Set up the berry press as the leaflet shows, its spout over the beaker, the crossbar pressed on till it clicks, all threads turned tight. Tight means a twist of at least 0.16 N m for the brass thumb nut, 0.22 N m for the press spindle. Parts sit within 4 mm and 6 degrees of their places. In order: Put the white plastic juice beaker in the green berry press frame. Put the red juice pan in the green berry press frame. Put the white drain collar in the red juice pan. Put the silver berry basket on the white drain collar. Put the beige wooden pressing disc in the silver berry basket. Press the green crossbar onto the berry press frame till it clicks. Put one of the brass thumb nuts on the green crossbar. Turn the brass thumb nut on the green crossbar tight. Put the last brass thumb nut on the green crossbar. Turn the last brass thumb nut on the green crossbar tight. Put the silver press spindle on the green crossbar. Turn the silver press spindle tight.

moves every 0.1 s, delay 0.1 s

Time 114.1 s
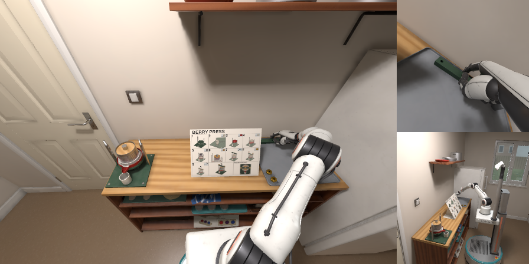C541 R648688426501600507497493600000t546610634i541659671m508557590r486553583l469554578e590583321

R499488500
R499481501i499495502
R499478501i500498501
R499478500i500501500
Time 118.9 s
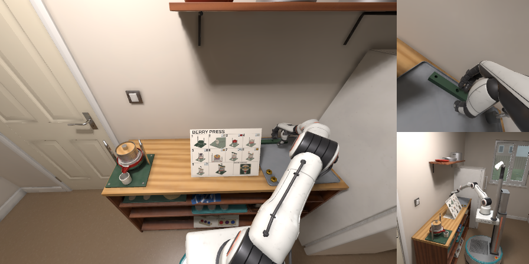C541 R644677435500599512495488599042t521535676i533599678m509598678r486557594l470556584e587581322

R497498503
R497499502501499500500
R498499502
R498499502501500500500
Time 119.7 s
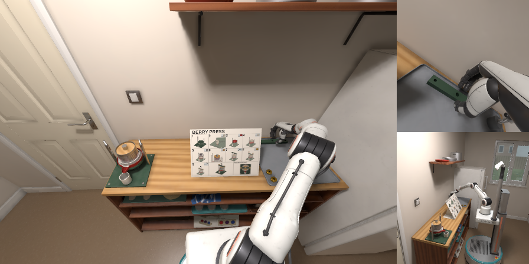C541 R642677439500599514495486599042t521535677i533599678m509598678r486557594l470556584e586582323

hold
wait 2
Rt501501500i501502500
Rt529514499i501516502m501511503r500500503l500500501
Rt562541485i504558493m501538507r499504534l500499513
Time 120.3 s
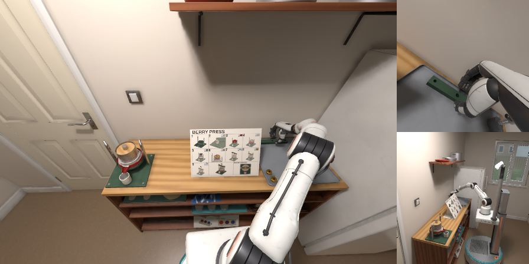C541 R642677439500599514495486599042t523535677i534600678m509599678r486557594l470556584e586582324

Rt570568462i504589471m499578495r493551573l493515547
Rt541583442i503580461m497593474r489626555l478569560
R499497501t502573442i502557464m497577464r489634512l468611525
Rt482545464i501545468m496556469r496593471l477595491
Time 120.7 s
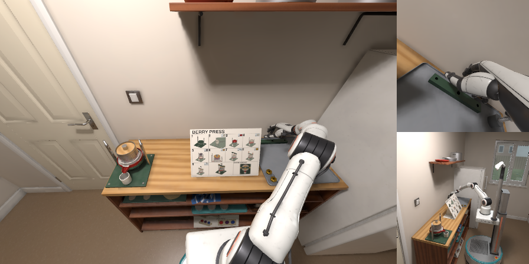C541 R643679436500599513494487599024t602616629i538663668m511660682r476645672l454596647e587582324

Rt489514490i499525483m496546472r501525486l493548476
R499501503500500500500t493499506i499510493m496517491r500518489l502513489 B500500500
Rt491487518i501502499m496453501r502471507l505486511
Rt479479523i502486509m495389466r507396489l514425521
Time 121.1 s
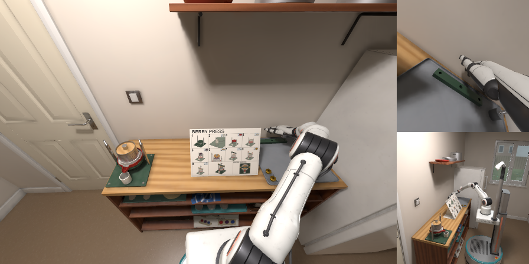C541 R643681433500599512494488599012t583639615i538675662m509670677r477674663l443667628e587580322

Rt467473519i502489507m498386421r508378442l524386481
Rt474480510i503495503m499439420r506421414l521409442
R500499497t482492502i501491504r502479436l516463434
R503500491498500500500t494496501m501499490
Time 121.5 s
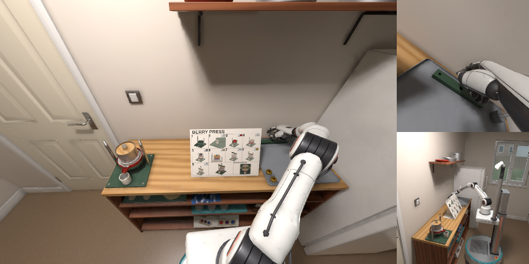C541 R643681434500599512494488599000t549614634i541662669m507556599r486553590l468552589e587581322

R507502485497501500500t498497500i500494503m500501492r500501493
R511503479496502500500
R513507476495502499500l500501499
R509514482
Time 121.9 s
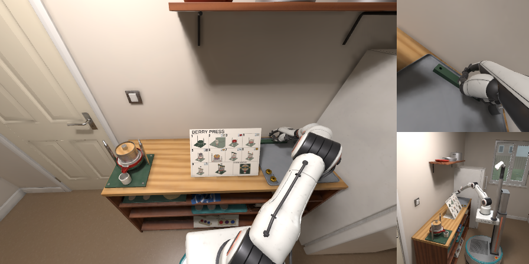C541 R648683426501600506496494600000t547611634i541656672m507557591r486554584l469553578e589580320

R503520490
R501520495
R499522495i499496502
R498521492i497494502
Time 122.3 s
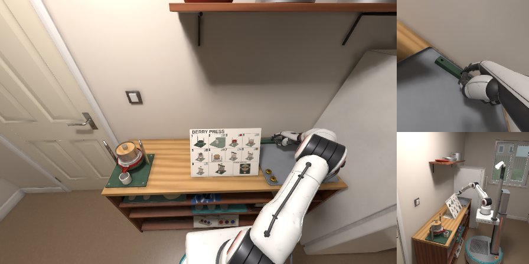C541 R650687424500599510496490599000t547611634i544662670m507557591r486554584l468554578e591581320

R497518489i496492503
R497511493i496491504
R497503498i496484507
R497493499i496482508
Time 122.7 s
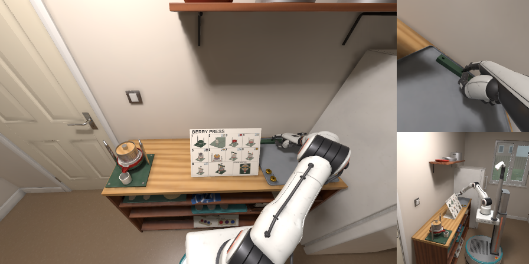C541 R650688422500599511496489599000t547611634i543667667m507557591r486554584l468554578e591580318

R497486498i496482507
R498483497i497486505
R498485499
R498489500i501505499
